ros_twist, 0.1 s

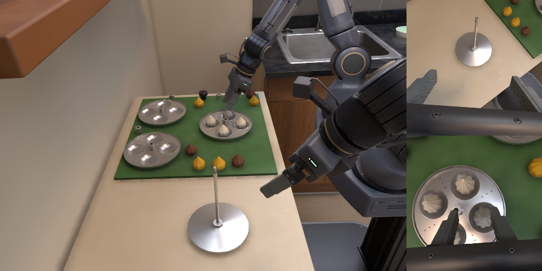R 461 -214 89, 46 8 -88, 16 -99 0, 47. L 381 370 283, 44 -36 -82, -64 -77 0, 110. Base. Camera 496 783 659, 5 -81 -58, -100 -2 -6

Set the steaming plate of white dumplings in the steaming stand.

right_twist: {linear: {x: 0.015, y: 0.051, z: 0.016}, angular: {x: 0.09, y: -0.30, z: 0.59}}
right_gripper: {position: 0.034}
left_twist: {linear: {x: 0.000, y: 0.000, z: 0.000}, angular: {x: 0.00, y: 0.00, z: 0.00}}
left_gripper: {position: 0.110}
cmd_vel: {linear: {x: 0.000, y: 0.000}, angular: {z: 0.00}}
